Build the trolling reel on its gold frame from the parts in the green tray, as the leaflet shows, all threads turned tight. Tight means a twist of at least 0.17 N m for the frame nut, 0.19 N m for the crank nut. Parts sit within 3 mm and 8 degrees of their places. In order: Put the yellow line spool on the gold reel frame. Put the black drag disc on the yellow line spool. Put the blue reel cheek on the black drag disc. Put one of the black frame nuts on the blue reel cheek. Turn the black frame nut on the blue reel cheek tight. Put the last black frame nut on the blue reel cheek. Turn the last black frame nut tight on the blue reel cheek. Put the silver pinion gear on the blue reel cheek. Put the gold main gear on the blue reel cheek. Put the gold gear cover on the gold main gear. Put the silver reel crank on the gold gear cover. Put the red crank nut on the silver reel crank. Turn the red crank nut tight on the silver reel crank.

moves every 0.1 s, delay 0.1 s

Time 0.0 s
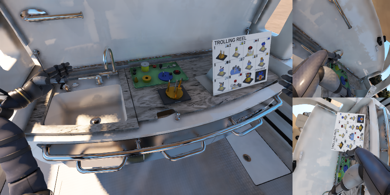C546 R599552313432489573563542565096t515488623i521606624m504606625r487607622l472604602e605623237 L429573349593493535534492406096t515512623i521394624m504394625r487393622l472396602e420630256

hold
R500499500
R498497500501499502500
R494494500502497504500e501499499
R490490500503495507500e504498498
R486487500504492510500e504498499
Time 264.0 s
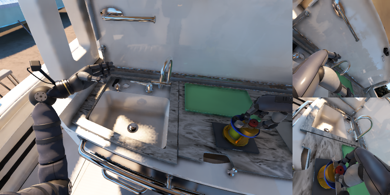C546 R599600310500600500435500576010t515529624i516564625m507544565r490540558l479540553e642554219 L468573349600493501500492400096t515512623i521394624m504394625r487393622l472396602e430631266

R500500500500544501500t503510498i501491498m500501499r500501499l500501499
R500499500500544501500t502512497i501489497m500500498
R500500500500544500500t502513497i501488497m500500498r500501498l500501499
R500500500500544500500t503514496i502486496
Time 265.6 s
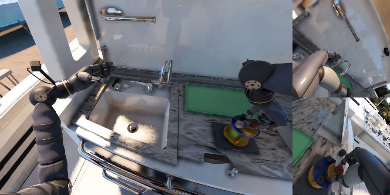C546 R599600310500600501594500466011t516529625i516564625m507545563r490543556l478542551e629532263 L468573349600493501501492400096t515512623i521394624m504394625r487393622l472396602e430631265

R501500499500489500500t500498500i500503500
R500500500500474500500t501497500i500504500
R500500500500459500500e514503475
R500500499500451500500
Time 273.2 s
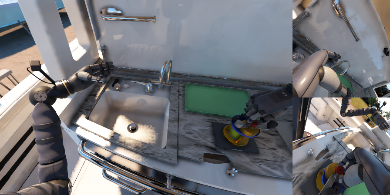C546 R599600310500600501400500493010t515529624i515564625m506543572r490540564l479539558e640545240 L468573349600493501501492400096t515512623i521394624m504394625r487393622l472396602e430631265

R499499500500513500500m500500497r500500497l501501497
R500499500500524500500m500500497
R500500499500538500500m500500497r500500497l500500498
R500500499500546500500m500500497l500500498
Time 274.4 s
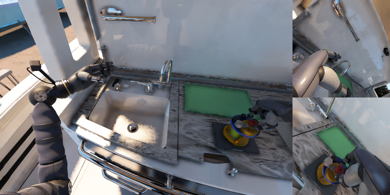C546 R599600310500600500500500600009t515530624i515564625m507544563r490542557l478541551e642555216 L468573349600493501501492400096t515512623i521394624m504394625r487393622l472396602e430631266

R501500500500546500500e499479536
R501500500500548500500
R501500500500550500500e491470554
R500500500500551500500
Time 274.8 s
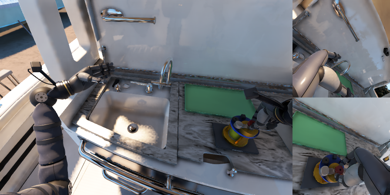C546 R599600310499600501572500569010t515530624i515564625m507545563r490542556l478542551e641545237 L468574349600493501501492400096t515512623i521394624m504394625r487393622l472396602e430631265

R501499499499551500500
R500500499499551500500
R500500499499550500500e479485542
R500500499500544500500e481481530
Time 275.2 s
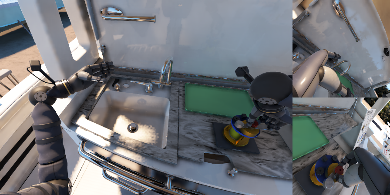C546 R599600310500600501600500508010t516530624i515564625m507545563r490542556l478542551e635539254 L468573349600493501501492400096t515512623i521394624m504394625r487393622l472396602e430631265

R500499499500535500500t501510497i502490497r500501500e485482519
R500499499500522500500t500503499i500497499r500501500
R500499499500509500500t500499500i500501500r500499500
R501500499500495500500t500498500i500502500r500499500
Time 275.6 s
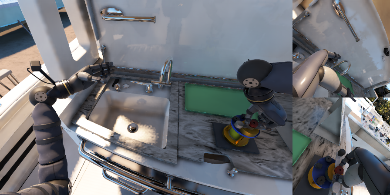C546 R599600310500600501593500463012t515528625i515565625m507545563r490542556l478542551e628533264 L468573349600493501501492400096t515512623i521394624m504394625r487393622l472396602e430631265

R501500499500481500500t500497500i500503500e504498491
R500500499500465500500t500497500i500504500
R500499500500453500500
R500500500500449500500m500499504r500499502l500499501e521511460
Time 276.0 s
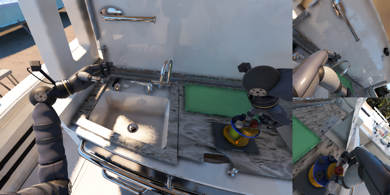C546 R599600310500600501600500502017t515525625i515568625m507545563r490542556l478542551e631533259 L468573349600493501500492400096t515512623i521394624m504394625r487393622l472396602e430631265

R500500500500448500500m500500506r500499506l501498505
R500500500500448500500m500500506l500499504
R500500500501448500500m499500506l500499503
R500500500501450500500m499499505r500500502l500500502
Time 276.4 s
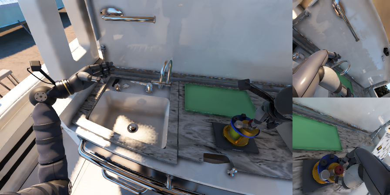C546 R599600310500600499569500573018t515524625i515569625m507544569r490541562l478540555e640541240 L468573349600493501500492400096t515512623i521394624m504394625r487393622l472396602e430631265

R500500500501452500500r500500502
R500499501501454501500m500500502r500500502l501500502
R500499501500456501500r500500502
R500500501500457501500r500500502l500500502
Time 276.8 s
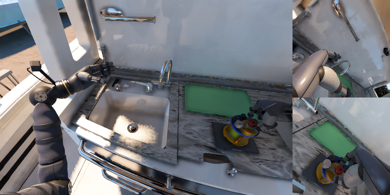C546 R599600310500600500503500600018t515524625i515570626m506543573r490540564l478540557e642554219 L468573349600493501500492400096t515512623i521394624m504394625r487393622l472396602e430631265

R500500500501458501500
R500500500501458501500m500500501l500500501
R500500500500457500500
R500499501500455500500
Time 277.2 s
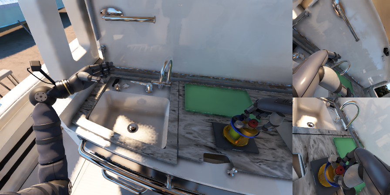C546 R599600310500600500435500576018t515524625i515570626m506543574r490540566l478540559e642554219 L468573349600493501501492400096t515512623i521394624m504394625r487393622l472396602e430631265

R500500501500452500500
R500500501500450500500t500503500i500498500
R499500500500457500500t500506500i500495500
R499499500500469500500i500495500e495487529
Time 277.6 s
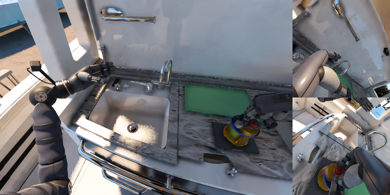C546 R599600310500600500403500523016t515525625i515569626m506543574r490540566l478540559e642549230 L468573349600493501501492400096t515512623i521394624m504394625r487393622l472396602e430631265

R500499499500482500500t500505500i500494500
Rt499500500i500494500
R500500500500499500500t500503499i500498499
Rt500509498i501493498m500500499r500500499
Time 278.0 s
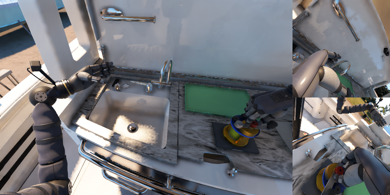C546 R599600310500600501400500500012t515527625i515564626m506543574r490540566l478540559e641546237 L468573349600493501501492400096t515512623i521394624m504394625r487393622l472396602e430631265

Rt501515496i502488496m500500497r500500497l501500498
R500500500500507500500t501517495i502486495
R500500500500516500500m500500497r500500497l501501497
R500500499500528500500i502486495m500500497r500500497
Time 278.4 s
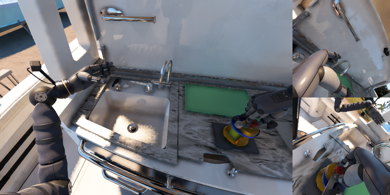C546 R599600310500600500401500512009t515529625i515563625m506543571r490540563l479540557e641547235 L468573349600493501501492400096t515512623i521394624m504394625r487393622l472396602e430631265

R500500500500540500500t501515496i502487496m500500497l500500498
R500500500500546500500t502512497i502490497m500500497r500500497l500500498
R500500500501547500500i501489497m500500497l500500498
R500500500501545500500t503509498i501492498m500500497r500501497l500501498
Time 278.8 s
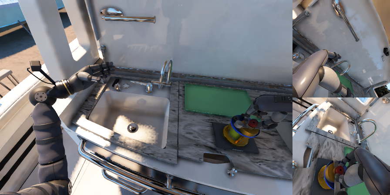C546 R599600310501600500429500570009t514530624i516564625m506544568r490540559l479540554e643554220 L468573349600493501500492400096t515512623i521394624m504394625r487393622l472396602e430631265

R500500500500543501500t503510498i501490498m500500497l500501498
R500500500500542501500t503512497i502488497m500500497r500501498l500501498
R500500500500542500500t503514496i502486496m500501498r500501498l500501498
R500500500500542500500t503515495i502485495m500501498
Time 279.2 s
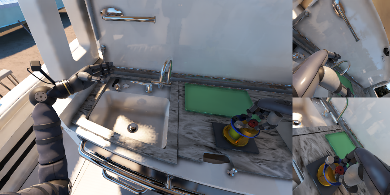C546 R599600310500600500485499599009t515530624i516564626m506544564r490542557l478542551e642556216 L468573349600493501500492400096t515512623i521394624m504394625r487393622l472396602e430631265

R500500500500544500500r500501499
R501500500500546500500t503515496e500481533 Le500500500
R501500500499547500500r499501500
R501500499499548500500
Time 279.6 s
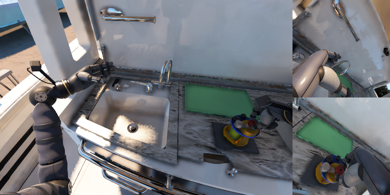C546 R599600310499600501551500586009t514530624i516563625m506545563r490542556l478542551e642549228 L468573349600493501501492400096t515512623i521394624m504394625r487393622l472396602e430631265

R500500499499549499500
R500500499499549499500e484475556
R500500500499545500500
R500499499498541500500t507516496
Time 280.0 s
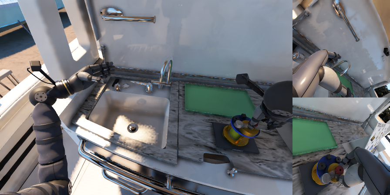C546 R599600310499600502595500531009t511530624i516563625m506545563r489543556l478542551e637539250 L468573349600493501501492400096t515512623i521394624m504394625r487393622l472396602e430631265

R500499499499534500500e486492529
R499500501499527500500e487489522
R499500502499519500500t510515495e489487515
R500499503500513500500
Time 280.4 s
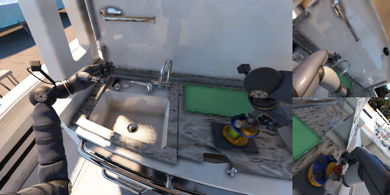C546 R599600309500600501599500490007t511532624i516562625m506545563r489543556l478542551e631535260 L468573349600493501501492400096t515512623i521394624m504394625r487393622l472396602e430631266

R501499504500507500500
hold
hold
R500500501500500500500t511515496i501488497
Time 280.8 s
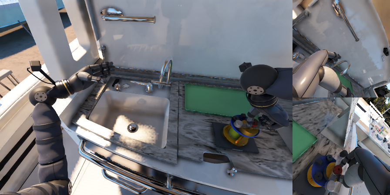C546 R599600309500600500599500484007t511531624i516562625m506545563r489543556l478542551e631535261 L468573349600493501501492400096t515512623i521394624m504394625r487393622l472396602e430631266

hold
hold
hold
R501500505500497500500t509512497i502489497
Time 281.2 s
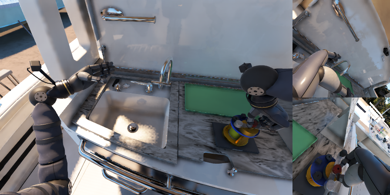C546 R599600308500600500599500484006t513532624i515562625m506545563r489543556l478542551e631535261 L468573349600493501501492400096t515512623i521394624m504394625r487393622l472396602e430631266

R501499507500494500500t504505499i501495499
R501499507501488501500t500499500i500501500
R501500506501480501500t500499500i500501500
R501500504500467500500t501498499i500502499
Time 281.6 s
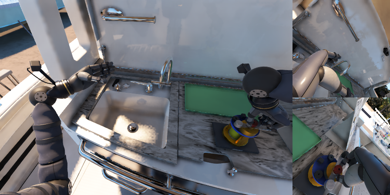C546 R599600310500600501600500503011t512529624i515565626m506545563r489543556l478542551e633536258 L468573349600493501501492400096t515512623i521394624m504394625r487393622l472396602e430631265

R500500501500455500500t501498499i500502499e516508463
R500500499500450500500t502497500i500504500m500500502r500498502l500499501
R500499498500449500500t502497500m500499507r500499504l501498505
R500500499500449500500m500499509r501497505l500499503
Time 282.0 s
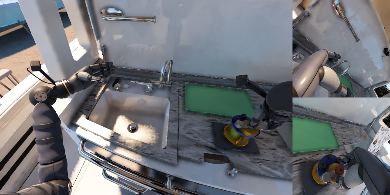C546 R599600310500600500573500569016t514526624i515569625m506544565r490541558l478541552e640542238 L468573349600493501500492400096t515512623i521394624m504394625r487393622l472396602e430631266

R500500500501449500500r500499506l501498505
R500500501501451500500m500500505l501499504
R500500500501454500500t500500501m500500502r500501503l501499504
R500500500500456501500m500500502r500500502
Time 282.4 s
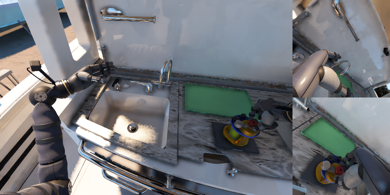C546 R599600310501600500516500599017t515524624i515569626m507543573r490540564l479539558e642552222 L468573349600493501500492400096t515512623i521394624m504394625r487393622l472396602e430631265

R500500500500457501500r500500502
R500500501501460501500l500500501
R500500501501468501500
R500499501500479501500
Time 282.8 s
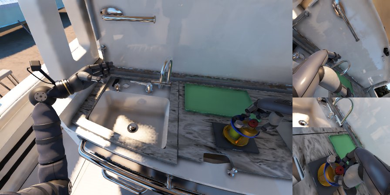C546 R599600310500600500455500589017t515524625i515569626m507543574r490540566l479539559e642556216 L468573349600493501501492400096t515512623i521394624m504394625r487393622l472396602e430631265

R500499500500490500500
hold
hold
hold
hold
